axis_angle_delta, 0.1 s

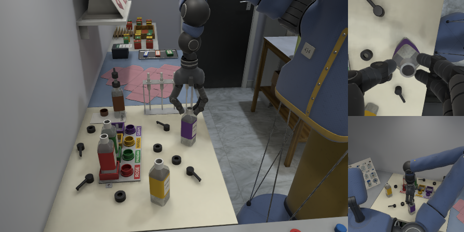R 560 -139 169, -2 1 -100, -99 16 2, 32, tips 0 -28 176, 15 27 178, -15 26 178. Base. Camera 848 684 710, -22 -80 -55, -96 26 0

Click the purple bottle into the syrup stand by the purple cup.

position: 0.0 0.0 0.0; rotation: 1.00 0.06 0.04 0.1; gripper: 2.6; thumb: 0.0 0.4 0.0; index: 0.0 -0.5 0.0; middle: 0.0 -0.4 0.0
base: 0.0 0.0 0.0
